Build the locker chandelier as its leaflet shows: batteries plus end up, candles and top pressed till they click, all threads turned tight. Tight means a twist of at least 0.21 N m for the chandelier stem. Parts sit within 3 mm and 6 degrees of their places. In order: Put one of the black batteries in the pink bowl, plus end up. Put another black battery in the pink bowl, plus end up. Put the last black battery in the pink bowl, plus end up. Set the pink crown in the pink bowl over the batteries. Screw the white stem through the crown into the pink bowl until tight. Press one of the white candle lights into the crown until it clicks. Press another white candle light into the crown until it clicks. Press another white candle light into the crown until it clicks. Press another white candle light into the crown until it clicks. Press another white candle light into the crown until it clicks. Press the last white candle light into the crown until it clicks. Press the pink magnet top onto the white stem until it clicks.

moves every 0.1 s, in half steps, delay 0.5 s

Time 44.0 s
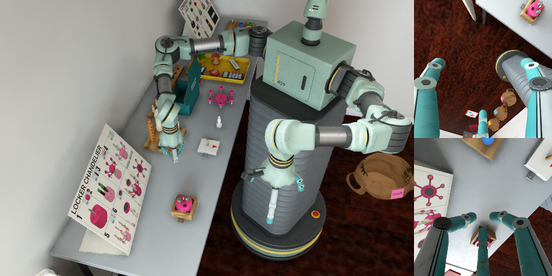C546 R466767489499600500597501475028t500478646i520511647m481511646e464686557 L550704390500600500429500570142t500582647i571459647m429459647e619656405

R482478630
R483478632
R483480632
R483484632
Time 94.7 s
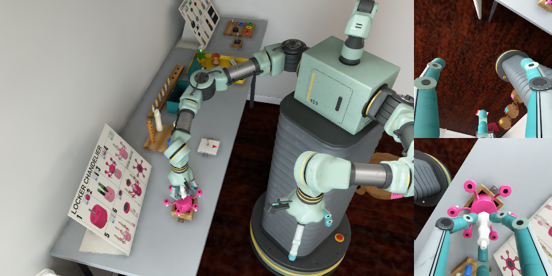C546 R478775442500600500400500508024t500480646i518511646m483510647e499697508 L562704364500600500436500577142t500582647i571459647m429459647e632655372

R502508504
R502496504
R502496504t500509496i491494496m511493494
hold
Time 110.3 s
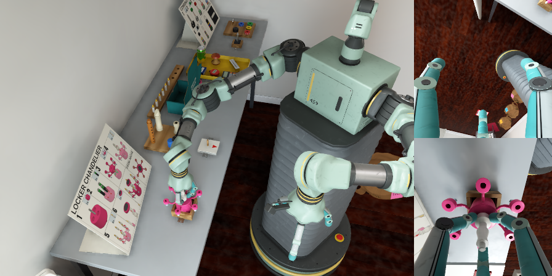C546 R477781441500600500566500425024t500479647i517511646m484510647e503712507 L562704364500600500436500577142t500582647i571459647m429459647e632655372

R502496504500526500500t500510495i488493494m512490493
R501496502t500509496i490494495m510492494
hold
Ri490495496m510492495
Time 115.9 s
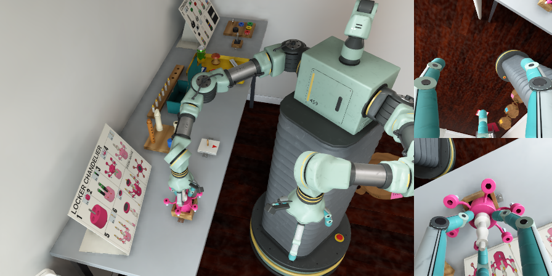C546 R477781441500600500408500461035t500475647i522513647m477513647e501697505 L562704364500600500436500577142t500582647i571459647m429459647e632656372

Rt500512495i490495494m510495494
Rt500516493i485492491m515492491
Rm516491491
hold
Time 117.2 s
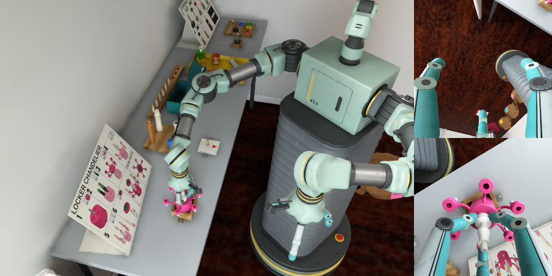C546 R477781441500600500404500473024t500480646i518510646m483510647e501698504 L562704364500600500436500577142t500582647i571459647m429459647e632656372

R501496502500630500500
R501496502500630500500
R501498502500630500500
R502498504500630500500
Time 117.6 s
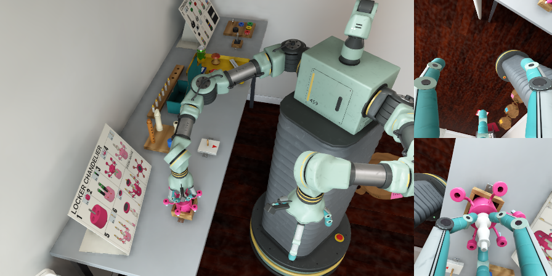C546 R477781441500600500411500546024t500480646i518510646m483510647e501700505 L562704364500600500436500577142t500582647i571459647m429459647e632655372

R502498504501628502500
R502496504501628502500
R501496502500628500500e507522496
R501498502498630501500
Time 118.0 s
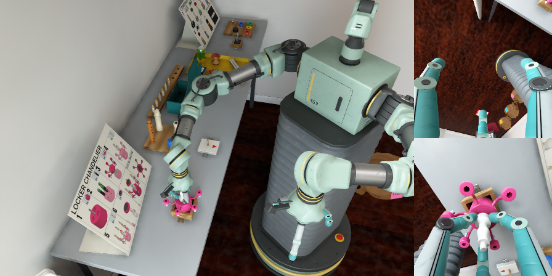C546 R477781441500600500479500598024t500480647i517510646m483509647e501702505 L563704364500600500436500577142t500582647i571459647m429459647e632656372

R502498504500630500500
R502496504500630500500
R502498504500630500500
R502498504500630500500
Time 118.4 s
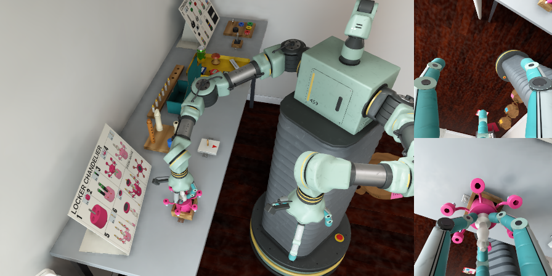C546 R477781441500600501545499589024t500480647i517510646m483509647e501704506 L563704364500600500436500577142t500582647i571459647m429459647e632656372

R501496502500630500500
R501496502500628500500
R501496502500628500500
R504498503500628500500
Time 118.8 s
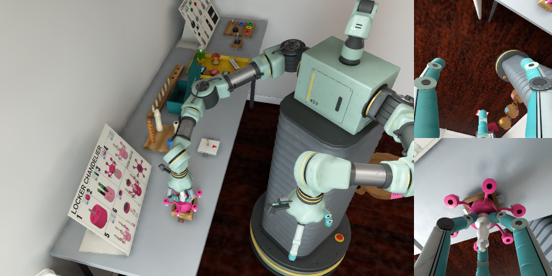C546 R477781441501600500595499532024t500480647i517510646m483510647e502707507 L562704364500600500436500577142t500582647i571459647m429459647e632656372

R504498503500630500500
R504496503500630500500
R501496502500630500500e512526489
R501498502500628500500
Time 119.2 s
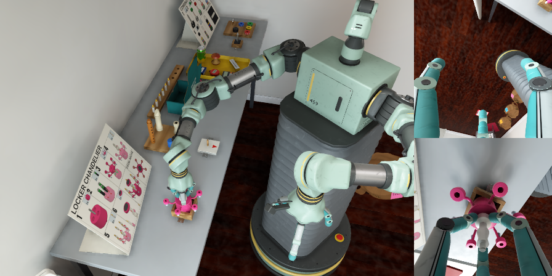C546 R477781441501600500590499456024t500480647i518510646m483510647e502710507 L562704364500600500436500577142t500582647i571459647m429459647e632656372

R501498502500606500500t500513494i486491492m514489491
R502498504500564500500
hold
hold
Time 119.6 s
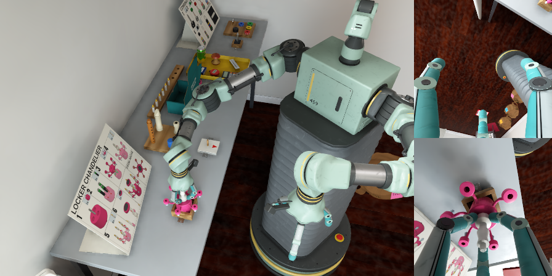C546 R477781441500600500532500405024t500480647i518510646m483510647e503713507 L562704364500600500436500577142t500582647i571459647m429459647e632656372

hold
Rt500510496i489493495m511492494
Rt500503499i496498499m504497499
Rt500499500i501500500m499500500
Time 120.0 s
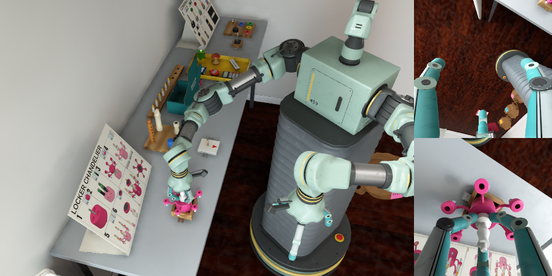C546 R477781441500600500467500405023t500480647i518510646m483509646e504716507 L563704364500600500436500577142t500582647i571459647m429459647e632656372

Rt500498500i502501500m498501500
Rt500497499i503502499m497502499
Rt500496500i503502500m497502500
Rt500494500i505503500m495503500
Rt500496500i503502500m496503500
R504496503
hold
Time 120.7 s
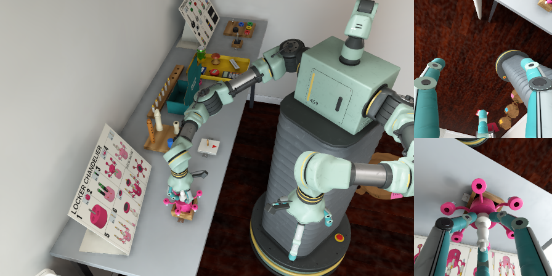C546 R477781441500600500467500406027t500478647i519511647m482510647e504716507 L563704364500600500436500577142t500582647i571459647m429459647e632656372

R503496501500494500500
R501496502500458500500
R501496502500416500500
R502496504500384500500
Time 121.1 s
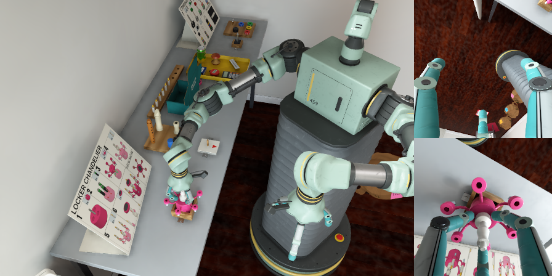C546 R477781441500600500467500406038t500472647i524513646m477513647e504716507 L562704364500600500436500577142t500582647i571459647m429459647e632656372

R502496504500374500500
R502498504498372501500
R501496502498372501500
R501498502500372500500
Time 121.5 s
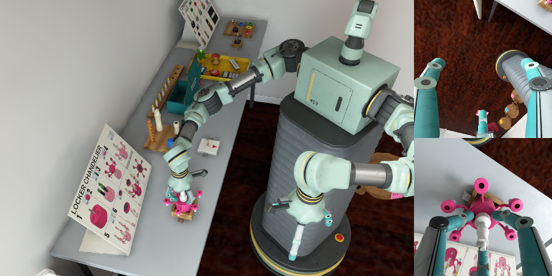C546 R477781441500600500487500401039t500472647i524514646m476514646e504715507 L562704364500600500436500577142t500582647i571459647m429459647e632656372

R503496501500372500500
R503496501500370500500
R504496503500370500500
R502496504500370500500
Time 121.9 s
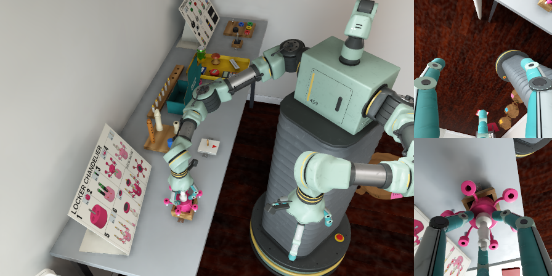C546 R477781441500600500552500414039t500472647i524514646m476514646e503713507 L562704364500600500436500577142t500582647i571459647m429459647e632656372

R502498504500372500500
R501498502500372500500
R501496502500372500500
R502496504500372500500
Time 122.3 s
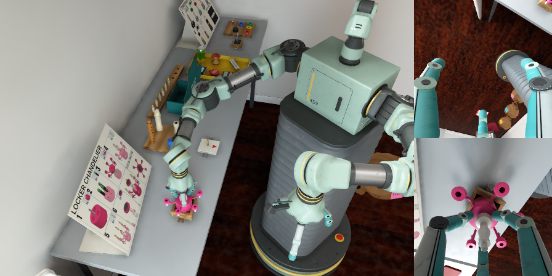C546 R477781441500600500597500475039t500472647i524514646m476514646e502709507 L562704364500600500436500577142t500582647i571459647m429459647e632656372

R502496504500372500500
R502498504500372500500
R504498503500370500500
R503496501500370500500
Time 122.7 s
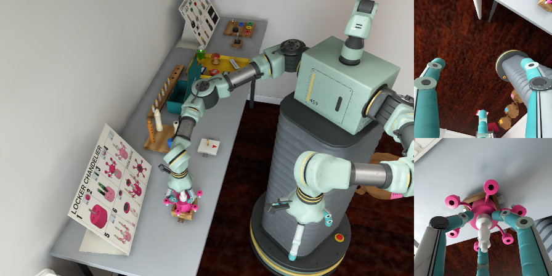C546 R477781441500600500586500550039t500472647i524514646m476514646e501706506 L562704364500600500436500577142t500582647i571459647m429459647e632656372

R503496501499370498500
R502498504499372498500
R502498504500372500500
R500496504498372501500e502500495
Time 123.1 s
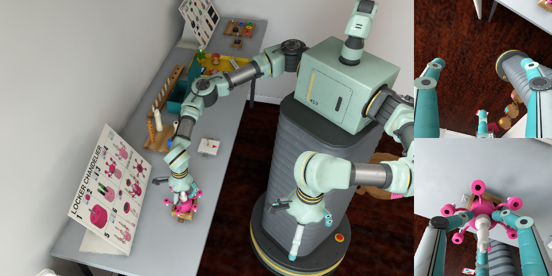C546 R477781441500600501517499599039t500472647i524514646m476514646e501703505 L562704364500600500436500577142t500582647i571459647m429459647e632656372

R502496504500372500500
R502496504500372500500
R504498503500370500500
R503498501500370500500
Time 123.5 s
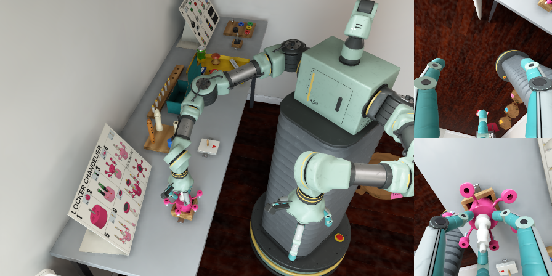C546 R477781441500600500451500587039t500472647i524514646m476514646e501701505 L562704364500600500436500577142t500582647i571459647m429459647e632656372

R502498504500378500500
R501496502500414500500
hold
hold
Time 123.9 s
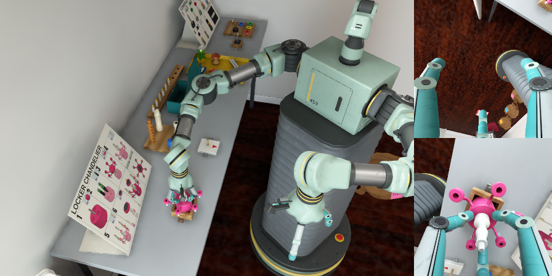C546 R477781441500600500402500518039t500472647i524514646m476514646e501699505 L562704364500600500436500577142t500582647i571459647m429459647e632656372

hold
hold
Rt500506500i496498500m504498500
hold
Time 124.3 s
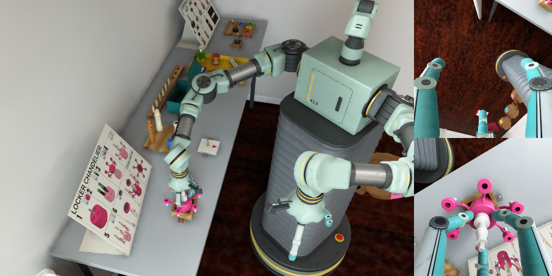C546 R477781441500600500407500462039t500472647i524514646m476514646e501698504 L562704364500600500436500577142t500582647i571459647m429459647e632656372

Rt500506500m504498500
Rt500501500i496498500m504497500
Ri496498500m504497500
Ri496498500m504497500
Ri496498500m501500500
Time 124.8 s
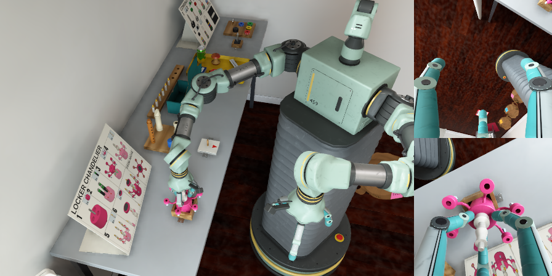C546 R477781441500600500408500462033t500476647i521512646m478513647e501698504 L562704364500600500436500577142t500582647i571459647m429459647e632656372

Rt500502499i499500500m502500499
Rt500509496i492495496m510495495
Rt500514494i486492492m516491491
Ri485491492m516491492
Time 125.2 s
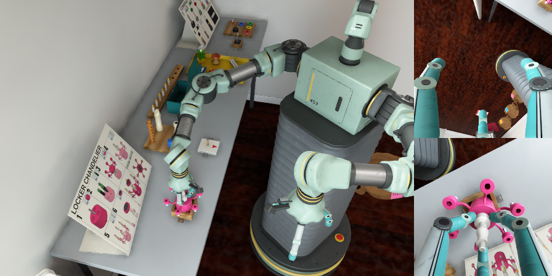C546 R477781441500600500407500462027t500476647i518510647m482510647e501698504 L562704364500600500436500577142t500582647i571459647m429459647e632656372

R502496504
R502496504500522500500
R502496504500564500500
R502496504500604500500i485492492
R502496504500626500500
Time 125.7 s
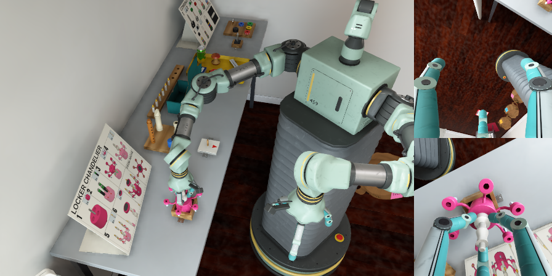C546 R477781441500600500407500462024t500479646i516509646m483510646e501698504 L562704364500600500436500577142t500582647i571459647m429459647e632656372

R501496502498630501500
R503496501500630500500t500514494i482492490m516489491
R503496501500630500500t500515493i480491489m518487489
R503496501500632500500t500517492i479490487m520486488
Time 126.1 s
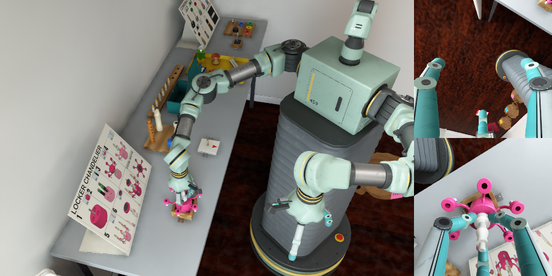C546 R477781441500600500403500474024t500478646i517509646m484510646e501698504 L562704364500600500436500577142t500582647i571459647m429459647e632656372

R503496501500632500500e506522494
R501496502501632502500t500516493
R501496502499632503500
R501496502499630503500
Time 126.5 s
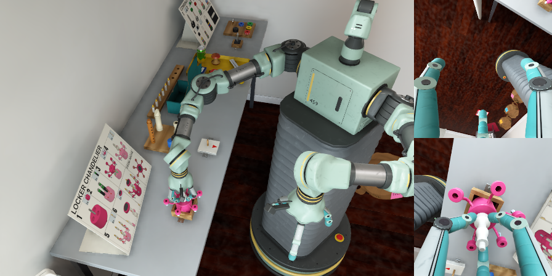C546 R477781441500600500412500548024t500479646i517509646m484510646e501700505 L562704364500600500436500577142t500582647i571459647m429459647e632656372

R503496501498630501500
R503496501500630500500
R501496502500632500500
R501496502500632500500
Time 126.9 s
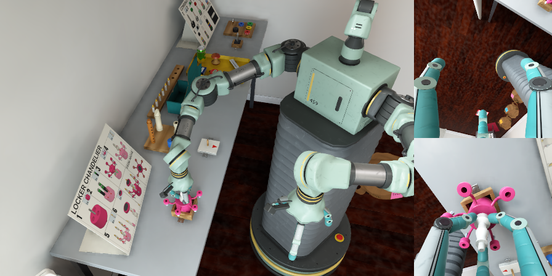C546 R477781441500600501483499598023t500479646i516509646m483510646e501703505 L562704364500600500436500577142t500582647i571459647m429459647e632655372

R501496502498632501500
R501496502499630503500
R501496502500630500500
R501496502500630500500
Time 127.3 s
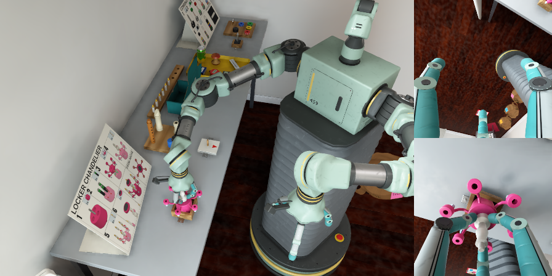C546 R477781441500600500549500587023t500479646i516510646m483510646e501704506 L562704364500600500436500577142t500582647i571459647m429459647e632655372

R501496502500632500500
R501496502500632500500
R499496503500632500500e511526494
R499496503500632500500
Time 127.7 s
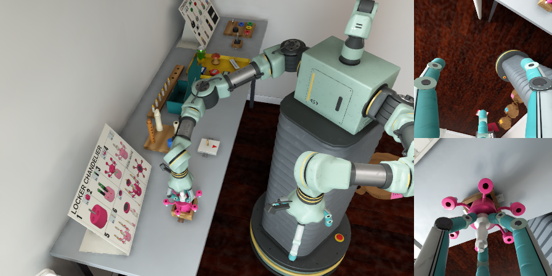C546 R478781441500600500599500517023t500479646i516510646m483510646e502707507 L563704364500600500436500577142t500582647i571459647m429459647e632655372

R500498504500632500500
R502496504501630502500
R502496504501606502500
R502496504500566500500
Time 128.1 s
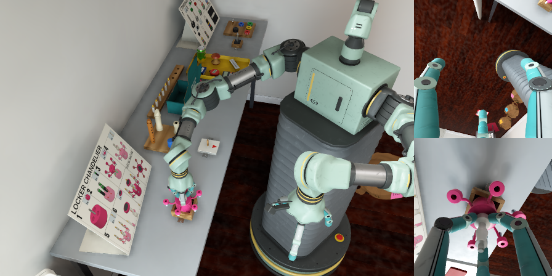C546 R478781441501600500581499442023t500479646i516510646m483510646e502710507 L562704364500600500436500577142t500582647i571459647m429459647e632655372

Rt500513494i482491490m517488490
Rt500511496i485493493m514489492
hold
Ri485493492
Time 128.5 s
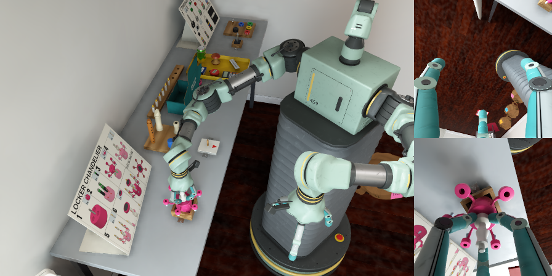C546 R477781441500600500525500403023t500479646i516510646m484510646e503714507 L563704364500600500436500577142t500582647i571459647m429459647e632655372

Rt500506497i492496496m507495496
Rt500500499i499500500m501500500
Rt500499500i501501500m499501500
Rt500498500i502501500m498501500
